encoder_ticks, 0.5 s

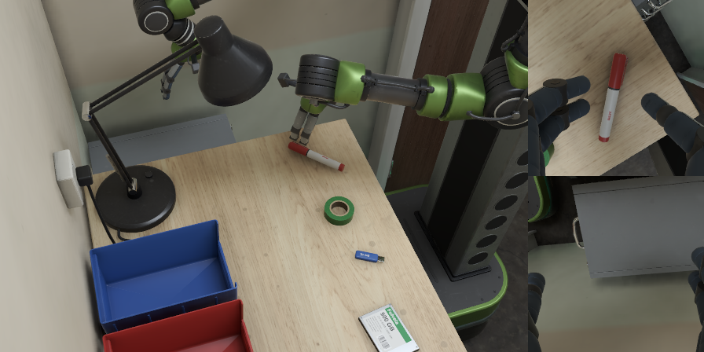R joints 0 39 36 0 -116 0, 600 -221 64, 0 0 -100, 100 0 0, 126, tips 0 -75 146, 12 74 147, -12 74 147. L joints -21 -2 100 42 -101 74, 406 5 91, 12 -12 -98, -66 -75 2, 45, tips 0 32 145, 12 -31 146, -12 -31 146. Torso joints 795. Camera 763 872 1095, -18 -60 -78, -96 29 0
2048,2493,2462,2048,733,2048,126,0,-75,146,12,74,147,-12,74,147,1805,2024,3187,2530,895,2892,45,0,32,145,12,-31,146,-12,-31,146,795

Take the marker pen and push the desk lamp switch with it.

2047,2495,2458,2048,736,2049,126,0,-75,146,12,74,147,-12,74,147,1805,2033,3271,2545,827,2957,45,0,31,146,12,-31,146,-12,-31,146,746
